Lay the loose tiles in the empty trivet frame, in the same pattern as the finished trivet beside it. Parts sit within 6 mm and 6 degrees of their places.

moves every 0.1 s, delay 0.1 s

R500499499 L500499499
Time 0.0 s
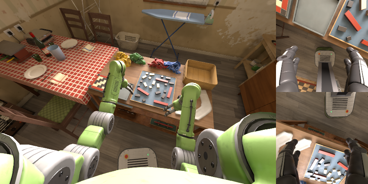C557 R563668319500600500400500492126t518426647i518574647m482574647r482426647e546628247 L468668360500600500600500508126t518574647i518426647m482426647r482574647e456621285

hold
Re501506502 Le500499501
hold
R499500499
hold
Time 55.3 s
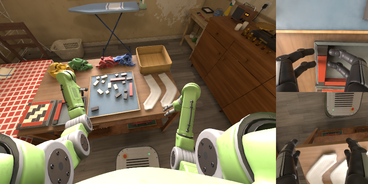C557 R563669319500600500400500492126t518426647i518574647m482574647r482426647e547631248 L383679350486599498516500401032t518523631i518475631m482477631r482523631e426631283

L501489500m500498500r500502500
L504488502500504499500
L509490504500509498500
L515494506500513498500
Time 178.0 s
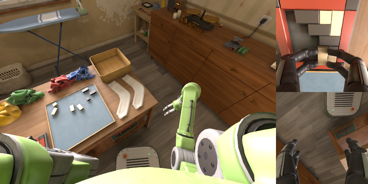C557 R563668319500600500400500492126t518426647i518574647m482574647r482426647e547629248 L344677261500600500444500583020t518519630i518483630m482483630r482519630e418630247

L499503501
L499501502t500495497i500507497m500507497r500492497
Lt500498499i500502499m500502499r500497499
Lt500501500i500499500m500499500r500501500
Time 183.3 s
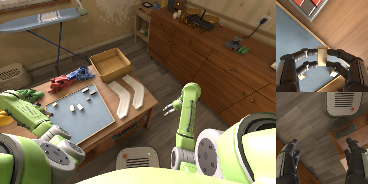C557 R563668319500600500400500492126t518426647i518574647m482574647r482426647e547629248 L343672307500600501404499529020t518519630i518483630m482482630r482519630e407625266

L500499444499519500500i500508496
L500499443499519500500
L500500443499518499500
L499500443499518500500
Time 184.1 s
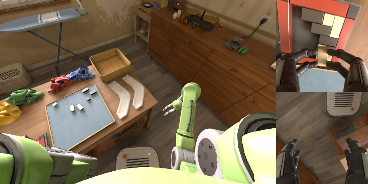C557 R563668319500600500400500492126t518426647i518574647m482574647r482426647e547629248 L342673261500600501432499574020t518519630i518483630m482482630r482519630e416628247

L501501483500509500500
hold
L501499498499501500500
hold
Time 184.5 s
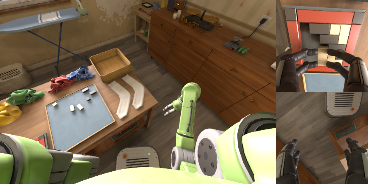C557 R563668319500600500400500492126t518426647i518574647m482574647r482426647e547629248 L342673253500600501443499582020t518519630i518483630m482482630r482519630e417628244

hold
hold
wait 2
L500502499
L499505499
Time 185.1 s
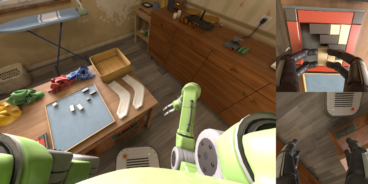C557 R563668319500600500400500492126t518426647i518574647m482574647r482426647e547629248 L342673253500600500444500583020t518519630i518483630m482482630r482519630e417628244

L500506499
L501507499
L501507500
L500505500
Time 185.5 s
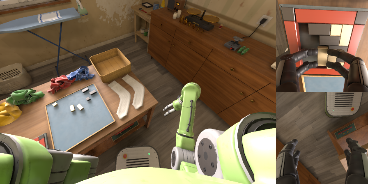C557 R563668319500600500400500492126t518426647i518574647m482574647r482426647e547629248 L342676253500600500444500583020t518519630i518483630m482482630r482519630e417629244

L498503500
L495501499t500497498i500506497m500506497r500493496
Lt500499499i500502499m500502499r500497499
L500500499t500501500i500499500m500499500r500501500
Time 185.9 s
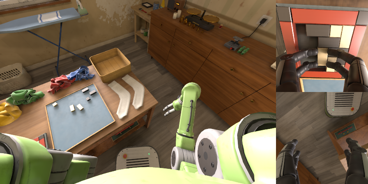C557 R563668319500600500400500492126t518426647i518574647m482574647r482426647e547629248 L340678253500600500444500583020t518519630i518483630m482482630r482519630e416629244

Lt500502500
Lt500503500i500497500m500497500r500503500
L501499500t500503500i500495500m500496500r500504500
Lm500496500
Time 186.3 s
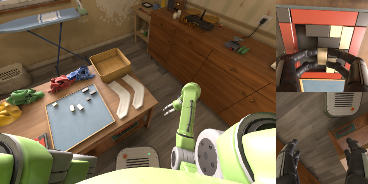C557 R563668319500600500400500492126t518426647i518574647m482574647r482426647e547629248 L340678253500600500443500583023t518521630i518482630m482481630r482520631e416629244

hold
Lt500500501i500499501
L501498499t500501501i500499501m500499500r500501500
L501494499
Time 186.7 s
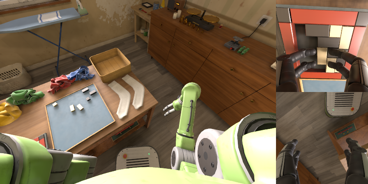C557 R563668319500600500400500492126t518426647i518574647m482574647r482426647e547629248 L340678253500600500444500583030t518523630i518477630m482477630r482523631e416629244

L501489500500499500500i500499500
L503488505500495500500
L505490511500491500500
L509494519500487500500
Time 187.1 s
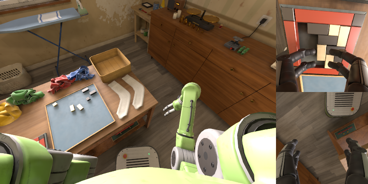C557 R563668319500600500400500492126t518426647i518574647m482574647r482426647e547629248 L341675254500600500439500580031t518524631i518477631m482477630r482523631e415628244

L512497526500483500500
L515500531500482499500
L515500534500482500500
L516500536501482500500
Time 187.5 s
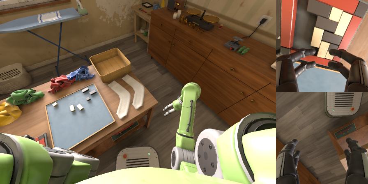C557 R563668319500600500400500492126t518426647i518574647m482574647r482426647e547629248 L346674266500600499422500563031t518524631i518476631m482477630r482523631e418629247

L516499536501481500500
L516499535500481500500
L516499535500482500500
L517499535501482499500
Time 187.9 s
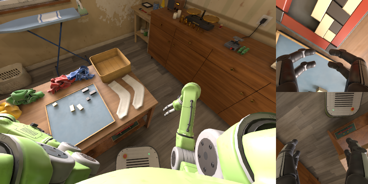C557 R563668319500600500400500492126t518426647i518574647m482574647r482426647e547629248 L352674282499600499408500539031t518524631i518476631m482477630r482524631e420631252

L517499536501482500500
L516499535501482500500
L516499535501482500500
L516499535501482500500
